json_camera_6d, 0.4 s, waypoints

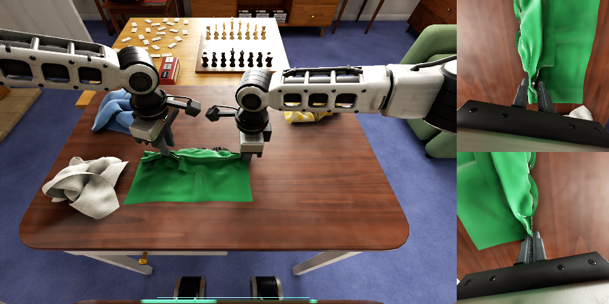R 49 10 544, 0 58 81, 0 -81 58, 3. L -151 -13 517, 0 58 81, -29 78 -56, 18. Base. Head 0 54. Camera 1262, 0 -58 -81
{"right": {"position": [0.049, 0.010, 0.544], "rotation": [-1.000, 0.004, 0.001, -0.002, -0.812, 0.584], "gripper": 0.003}, "left": {"position": [-0.151, -0.013, 0.517], "rotation": [0.957, 0.236, -0.172, -0.292, 0.778, -0.557], "gripper": 0.018}, "base": [0.000, 0.000, 0.000], "head": [0.000, 0.950]}

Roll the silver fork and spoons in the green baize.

{"right": {"position": [0.049, 0.010, 0.545], "rotation": [-1.000, 0.004, 0.001, -0.002, -0.813, 0.582], "gripper": 0.006}, "left": {"position": [-0.151, -0.016, 0.514], "rotation": [0.967, 0.206, -0.153, -0.256, 0.782, -0.568], "gripper": 0.018}, "base": [0.000, 0.000, 0.000], "head": [0.002, 0.952]}
